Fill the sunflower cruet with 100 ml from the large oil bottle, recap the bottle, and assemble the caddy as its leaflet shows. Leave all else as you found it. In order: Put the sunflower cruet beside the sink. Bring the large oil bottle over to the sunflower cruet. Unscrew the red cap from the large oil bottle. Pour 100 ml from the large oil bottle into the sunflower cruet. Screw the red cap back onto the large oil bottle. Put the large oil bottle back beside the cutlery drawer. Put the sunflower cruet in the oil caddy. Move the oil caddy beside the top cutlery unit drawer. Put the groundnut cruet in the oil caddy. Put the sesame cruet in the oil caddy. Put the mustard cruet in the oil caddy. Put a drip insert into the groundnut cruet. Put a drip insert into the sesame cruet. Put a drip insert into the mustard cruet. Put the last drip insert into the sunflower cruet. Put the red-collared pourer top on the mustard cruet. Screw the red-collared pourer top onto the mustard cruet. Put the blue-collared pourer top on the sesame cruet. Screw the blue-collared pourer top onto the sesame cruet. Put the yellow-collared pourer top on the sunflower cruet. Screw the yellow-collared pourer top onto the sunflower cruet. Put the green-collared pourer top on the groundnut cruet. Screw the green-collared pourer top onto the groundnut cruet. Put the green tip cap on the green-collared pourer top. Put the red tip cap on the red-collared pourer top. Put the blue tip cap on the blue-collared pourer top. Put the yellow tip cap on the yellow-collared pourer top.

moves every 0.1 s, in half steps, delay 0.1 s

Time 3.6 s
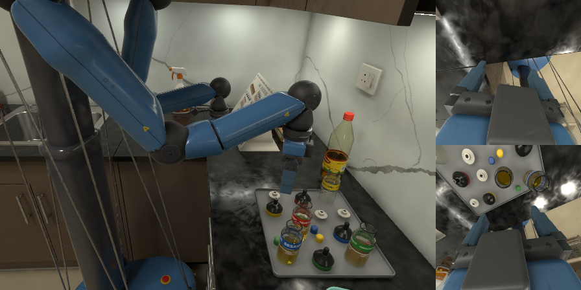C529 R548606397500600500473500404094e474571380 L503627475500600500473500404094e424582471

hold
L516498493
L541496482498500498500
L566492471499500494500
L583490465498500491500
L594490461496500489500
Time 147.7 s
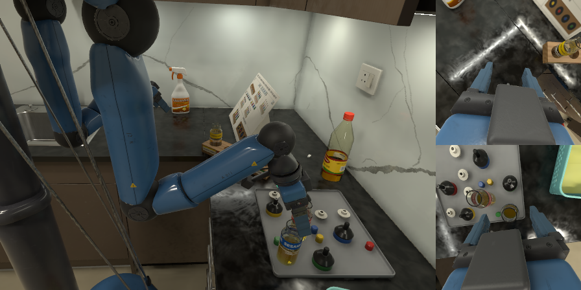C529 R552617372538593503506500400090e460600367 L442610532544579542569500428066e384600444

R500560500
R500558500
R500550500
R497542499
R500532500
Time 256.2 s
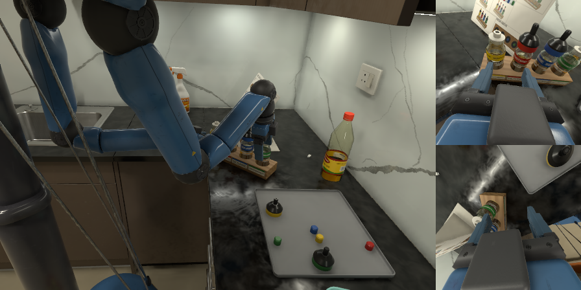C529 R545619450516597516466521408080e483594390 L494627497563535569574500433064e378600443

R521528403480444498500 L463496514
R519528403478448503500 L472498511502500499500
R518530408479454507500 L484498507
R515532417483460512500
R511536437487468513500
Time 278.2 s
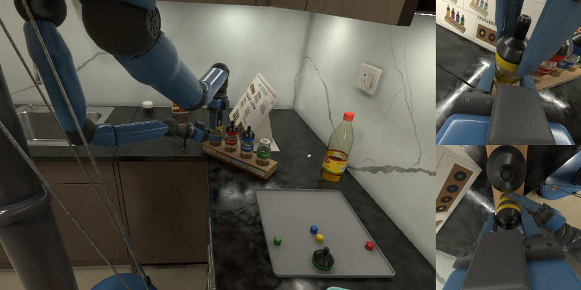C529 R503623515500600500444500417053e480562438 L504635516584534542545499411053e390600448

R497500505502548499500
R499500503502520499500
hold
hold
R499500503502510499510 L494500506502492499512
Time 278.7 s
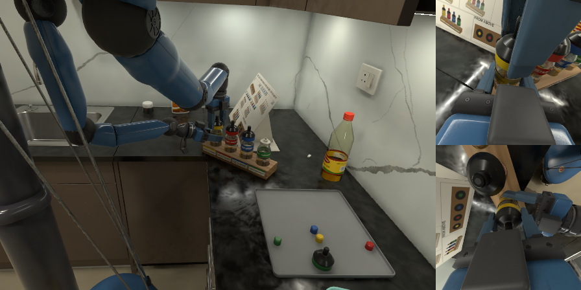C529 R502623515500600500424500435053e480562438 L505635516585534540543500410052e390600448

hold
hold
hold
hold
hold
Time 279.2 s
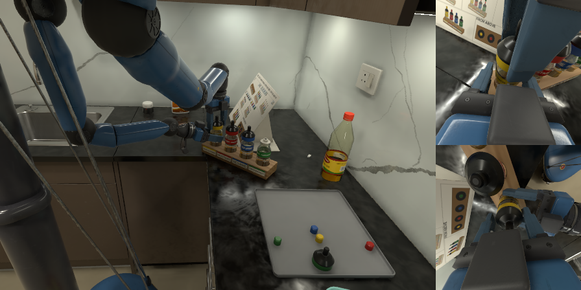C529 R502623515500600500422500437063e480562438 L505635517584534542545500411064e390600448

R500484500
R500458500
R503432495502498499500
R510416484506490498500 L500500500
R521428460510480497500
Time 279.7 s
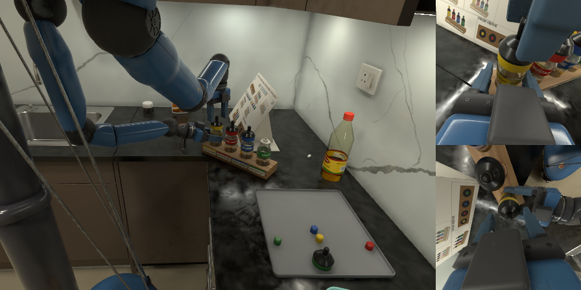C529 R503612515501600502423502437063e480563438 L504635517584534543546500411064e390600448

R537460431509474495500
R546490414508470493500
R549508411508466493500
R547516413506466492500
R545516418503466491500
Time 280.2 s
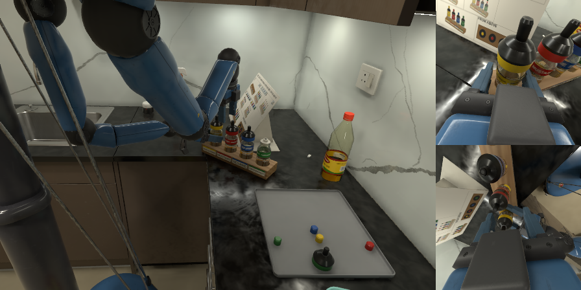C529 R513605495505599512443513419063e482578422 L504635517584534543546500411064e390600448

R542514421503466489500
R540514424503466489500
R540514424501466489503 L485494492
R538512424500466487500 L462484481
R537512427498468488505 L451462474498498501500
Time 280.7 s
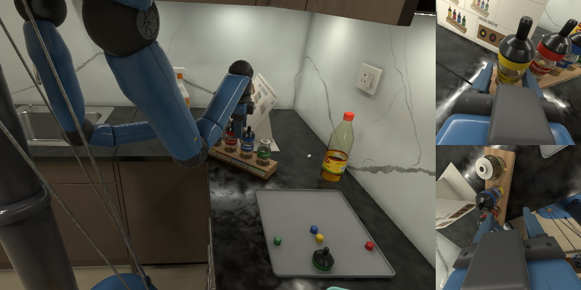C529 R526609471511598518478520405063e482591401 L500634515583534543546500411064e386600445

R536512429496468489500 L455432479498494501500
R536512429496466487503 L479416480499490503500
R538512429494466487500 L510414474499488503500
R538512429492468490500 L540432462499486503500
R538512431492468490500 L562462444499484503500
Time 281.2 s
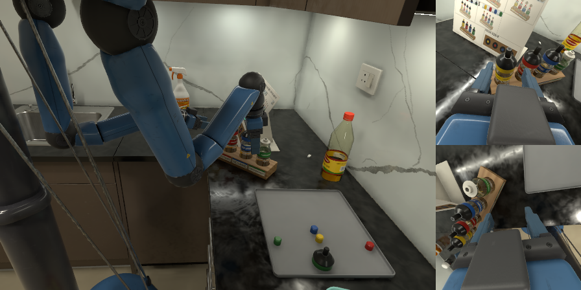C529 R535612453516597518508517402070e481595391 L497615508579536549553500415064e380600441

R538514431491468490505 L571486433498482501500
R536512429489466491500 L573498428498482501500
R535510428489466491500 L573502426499482503500
R535512428487468492500 L571504426499482503500
R536512429487468494504 L571504427498484501500
